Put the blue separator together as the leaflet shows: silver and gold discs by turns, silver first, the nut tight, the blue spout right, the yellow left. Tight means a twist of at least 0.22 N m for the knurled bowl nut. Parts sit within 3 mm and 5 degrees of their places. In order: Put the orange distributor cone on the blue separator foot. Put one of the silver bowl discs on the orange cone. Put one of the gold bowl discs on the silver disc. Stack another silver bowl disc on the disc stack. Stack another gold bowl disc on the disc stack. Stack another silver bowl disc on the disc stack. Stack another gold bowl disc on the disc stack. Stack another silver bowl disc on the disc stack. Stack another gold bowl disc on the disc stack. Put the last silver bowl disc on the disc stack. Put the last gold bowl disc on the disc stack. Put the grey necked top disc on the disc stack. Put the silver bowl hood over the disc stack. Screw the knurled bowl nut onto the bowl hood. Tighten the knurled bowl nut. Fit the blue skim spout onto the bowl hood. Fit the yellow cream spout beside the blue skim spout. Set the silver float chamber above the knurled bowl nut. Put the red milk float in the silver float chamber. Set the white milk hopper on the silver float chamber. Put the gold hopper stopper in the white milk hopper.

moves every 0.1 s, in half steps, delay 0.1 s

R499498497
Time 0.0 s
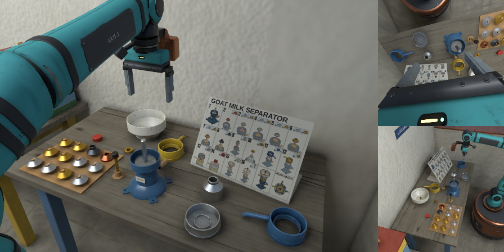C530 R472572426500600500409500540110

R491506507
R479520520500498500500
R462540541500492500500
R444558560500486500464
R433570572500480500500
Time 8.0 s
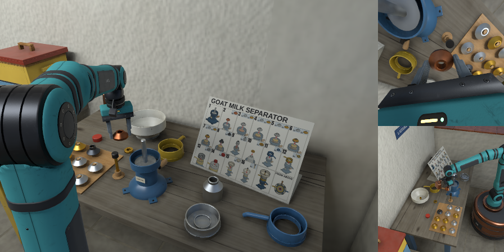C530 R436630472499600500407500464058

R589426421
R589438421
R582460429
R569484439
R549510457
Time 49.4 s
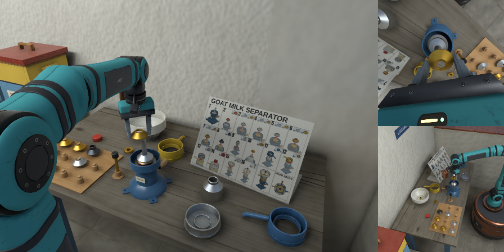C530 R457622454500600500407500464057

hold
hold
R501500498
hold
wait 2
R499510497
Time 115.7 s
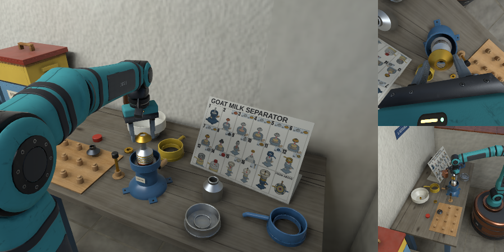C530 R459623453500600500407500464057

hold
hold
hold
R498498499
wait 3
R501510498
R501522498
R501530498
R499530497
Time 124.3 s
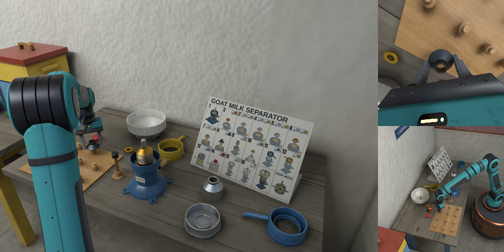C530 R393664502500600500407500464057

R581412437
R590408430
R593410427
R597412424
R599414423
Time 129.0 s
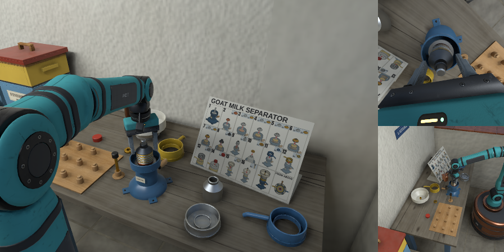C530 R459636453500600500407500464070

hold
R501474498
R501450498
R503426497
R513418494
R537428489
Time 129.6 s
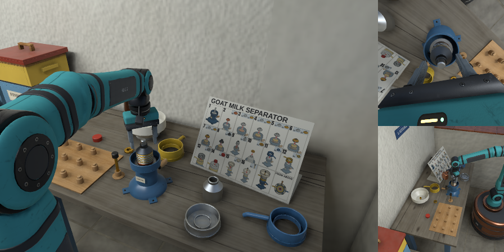C530 R459628453500600500407500464070

R565448483500500500522
R596480476
R616506473
R627528468
R628542469
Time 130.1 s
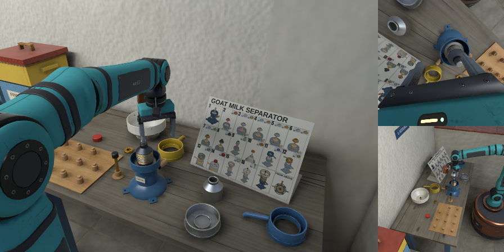C530 R477622449499600500407500464092

R627554466
R627562468
R624568469
R621570471
R615574470
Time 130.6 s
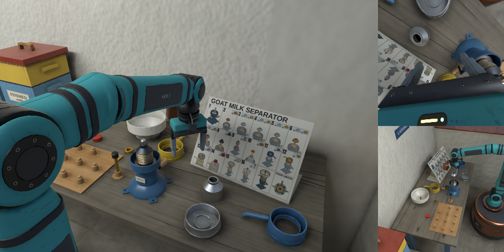C530 R500633444499600500407499464092

R605576473
R586572478
R565564483
R537556489
R517546494
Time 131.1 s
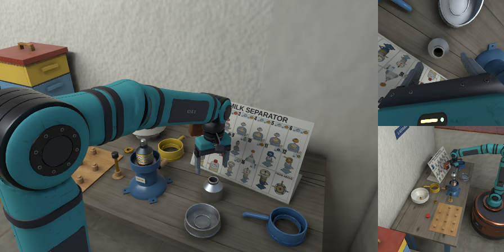C530 R520649440499600500407500464092

R505530498
R501516498
hold
hold
R498498499
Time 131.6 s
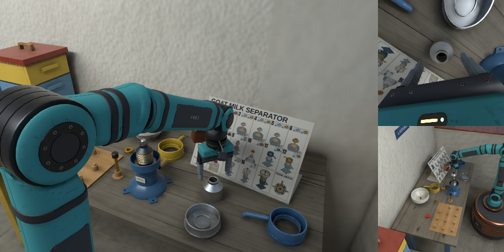C530 R521653439500600500407500464092

hold
hold
hold
R497496501
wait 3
R498516499
R496532500
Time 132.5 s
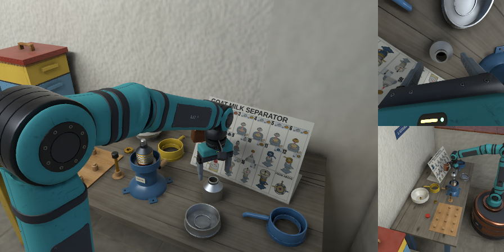C530 R520653440500600500407500464092

R496548500
R497552501
R498554499
R499554497
R499548497
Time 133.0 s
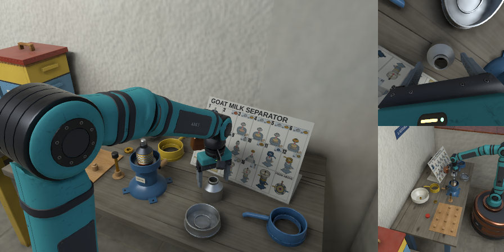C530 R520663440500600500407500464092

R499542497
R498528499
hold
hold
hold
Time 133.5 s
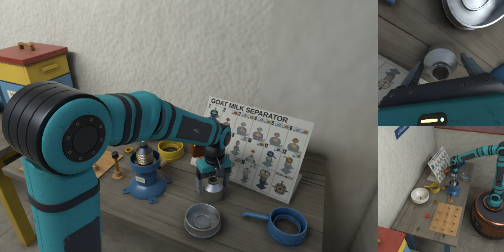C530 R520670440500600500407500464092

hold
R500498500500500500460
R501498498500500500460
R499498497500500500460
R499498497500500500490
R498498499500500500490
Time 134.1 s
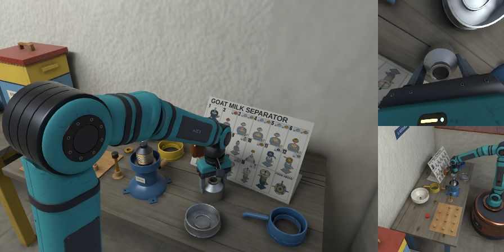C530 R520670440500600500407500464071

R498498499500500500490
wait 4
R498474499
R494450500
R479416505
R463394507
R444382512
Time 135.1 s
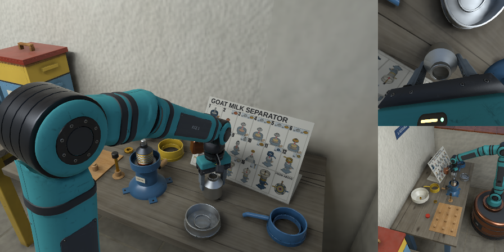C530 R518662440500600500407500464071

R429380515
R418384517
R413388519
R406394519
R404398520
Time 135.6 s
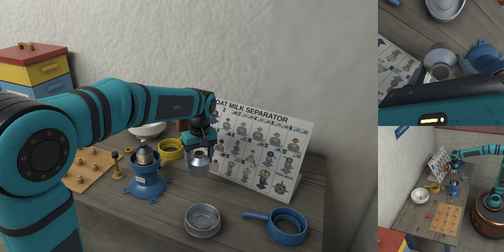C530 R504639444500600500407500464071

R399402520
R396406523
R392410524
R387416524
R385424525
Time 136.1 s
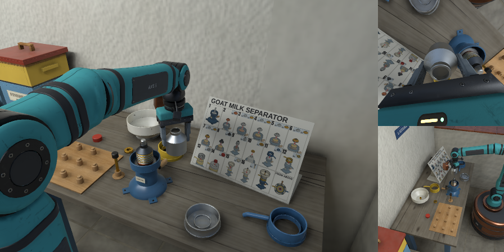C530 R485621448501600500407501464071

R383436525
R393460525
R408486520
R437512514
R461528506
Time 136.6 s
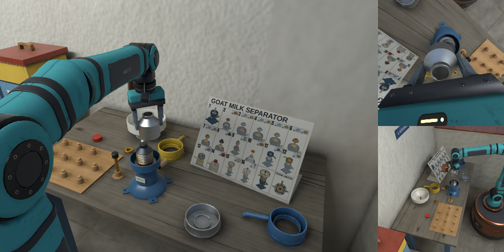C530 R462610453501600500407500464071

R482524502
R494514500
hold
hold
hold
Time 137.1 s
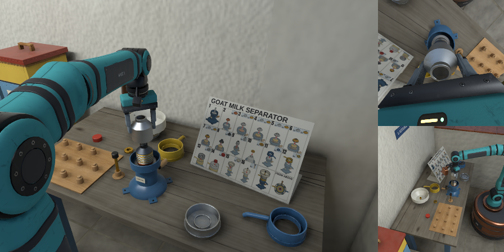C530 R458614454500600500407500464071

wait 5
R501512496
R501528496
R501544496
R501550498
R499546497
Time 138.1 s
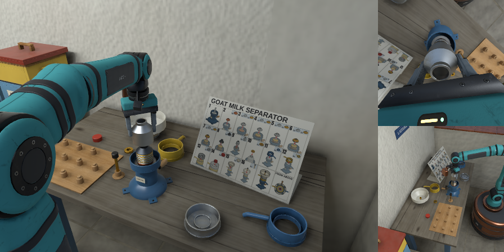C530 R458619454500600500407500464071

R499538497
R499528497
R501526498
R501532498
R501542498
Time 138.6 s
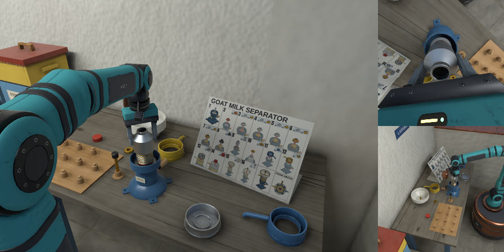C530 R458627453500600500407500464071

R499552497
R499554497
R499546497
R501534498
R500518500
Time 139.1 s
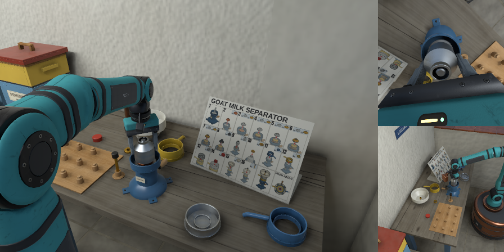C530 R458638453500600500407500464071

hold
hold
hold
hold
R501498498500500500515
hold
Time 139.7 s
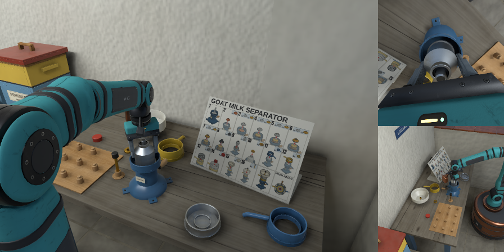C530 R458640454500600500407500464071

hold
hold
R499498497
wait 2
R501474498
R501452498
R501426498
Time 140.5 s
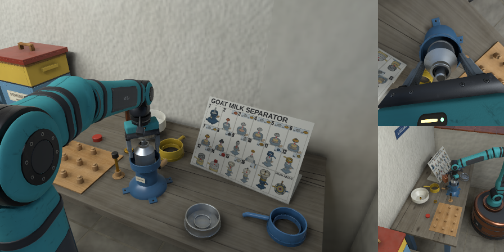C530 R458638454500600500407500464086

R498418499
R494428510500494500500
R486446525500484500500
R477474547500468500500
R469496563500450500472
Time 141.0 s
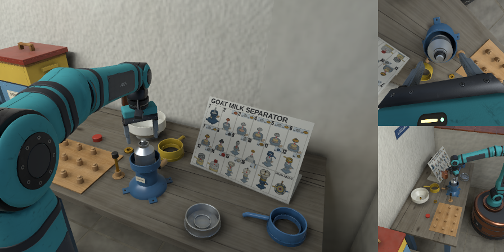C530 R457624457500600500410500457086

R459516581500434500500
R453530591500422500500
R450542599500414500500
R450550599500412500500
R451554597500412500500
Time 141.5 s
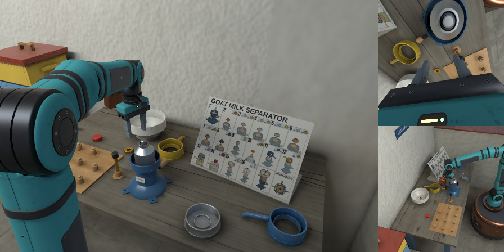C530 R448629473500600500439500421058

R450556594501412503500
R452560593501410503500
R453564591501410503500
R454566589500410500500
R455570586500412500500
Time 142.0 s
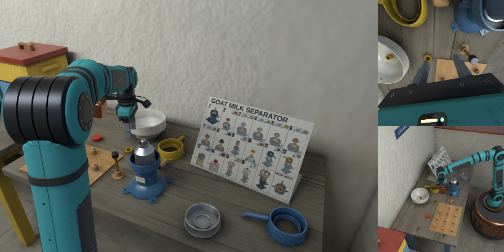C530 R438642493500600500498500400058

R459570581502416501500
R463572571502422501500
R472570560502434501500
R478568545500450500500
R485562526500470500500
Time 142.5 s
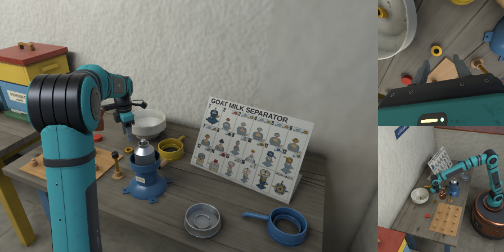C530 R430658509500600500554500416058

R493552512
R497534501
R501516498
hold
hold
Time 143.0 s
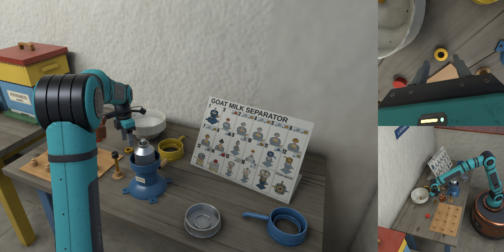C530 R429666511500600500559500419058

hold
R499512497
R497528497
R497542497
R499546497
R501544498
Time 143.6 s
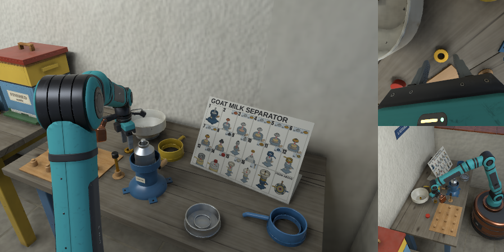C530 R429669511500600500559500419058

R501538498
hold
R501510498
hold
hold
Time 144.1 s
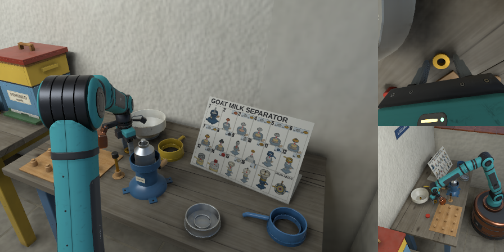C530 R429677511500600500559500419058

hold
hold
R501496498500500500460
R501496498500500500460
R501496498500500500460
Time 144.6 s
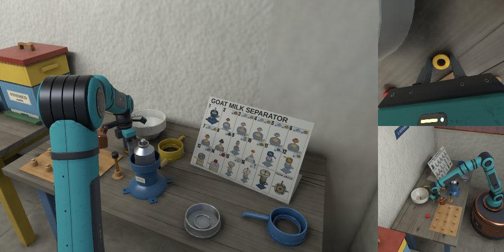C530 R429677511500600500559500419039

R501496498502500501490
R501496498502500501490
R501496498500500500490
hold
hold
hold
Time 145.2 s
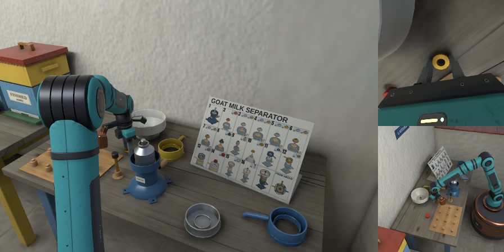C530 R429677511500600500559500419039

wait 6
R502474494
R504450489502498501500
R513420473502492501500
R522400455502486501500
R531392437500482500500
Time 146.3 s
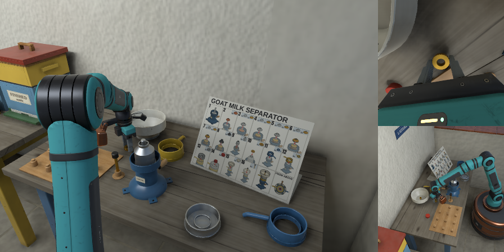C530 R430669508500600500561500421039

R538388427500478500500
R541390419498478499500
R543394414498476499500
R546398411498476499500
R547400409500476500500
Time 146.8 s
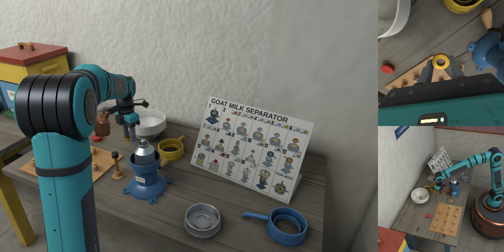C530 R437650495500600500571500430039

R548402407500476500500
R549404403498478499500
R548410401498478499500
R551414398498478499500
R552420396500476500500
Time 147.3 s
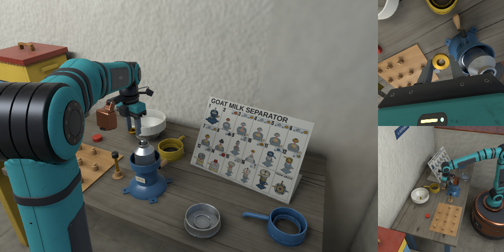C530 R447629475500600500583500444039

R552430396500478500500
R548454405501480498500
R541480417499486497500
R529508443499490497500
R518524464498494499500
